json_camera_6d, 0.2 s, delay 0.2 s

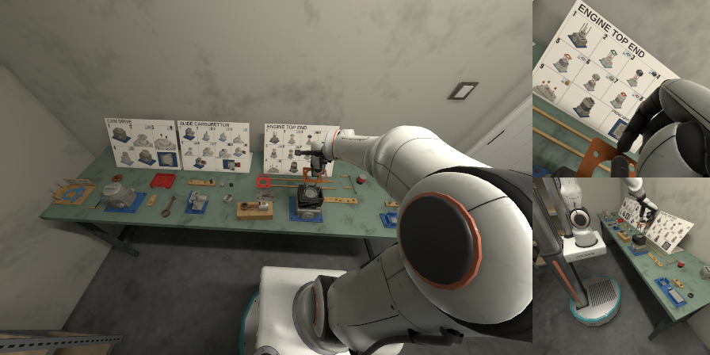R 209 -36 790, 2 63 78, 12 -77 62, 0, tips 24 50 154, 26 79 157, 9 64 92, -14 60 81, -31 58 74. Base. Head 3 49. Camera 1634, 0 -65 -76
{"arm": {"position": [0.209, -0.036, 0.790], "rotation": [-0.992, -0.086, 0.089, 0.123, -0.773, 0.623], "gripper": 0.000, "thumb": [0.024, 0.050, 0.154], "index": [0.026, 0.079, 0.157], "middle": [0.009, 0.064, 0.092], "ring": [-0.014, 0.060, 0.081], "little": [-0.031, 0.058, 0.074]}, "base": [0.000, 0.000, 0.000], "head": [0.053, 0.862]}

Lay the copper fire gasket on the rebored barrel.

{"arm": {"position": [0.210, -0.022, 0.788], "rotation": [-0.997, -0.056, 0.059, 0.081, -0.767, 0.636], "gripper": 0.000, "thumb": [0.025, 0.053, 0.153], "index": [0.027, 0.076, 0.156], "middle": [0.009, 0.063, 0.092], "ring": [-0.014, 0.060, 0.081], "little": [-0.031, 0.058, 0.075]}, "base": [0.000, 0.000, 0.000], "head": [0.053, 0.862]}
